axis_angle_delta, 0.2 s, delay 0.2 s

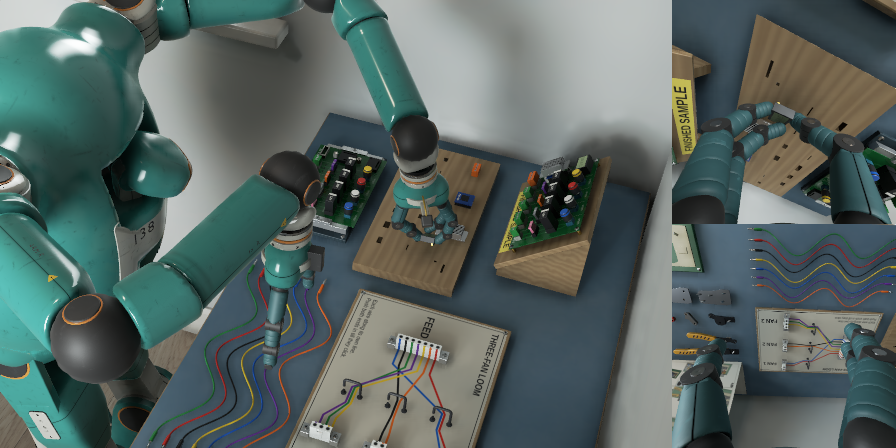R 401 -179 262, 0 0 -100, 0 100 0, 126, tips 0 -75 146, 12 74 147, -12 74 147. L 531 251 60, 15 17 -97, -95 -26 -19, 9, tips 0 14 145, 12 -19 147, -12 -5 143. Base. Camera 654 -1151 1357, -14 72 -68, 97 24 5

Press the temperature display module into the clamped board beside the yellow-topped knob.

right position: 0.0 0.0 0.0; rotation: 0.89 0.45 -0.01 0.1
left position: 1.5 -2.8 -0.5; rotation: 1.00 -0.05 0.00 17.3; gripper: 0.0; thumb: 0.0 -1.2 -0.5; index: 0.0 1.8 -0.7; middle: 0.0 0.0 -0.1
base: 0.0 0.0 0.0
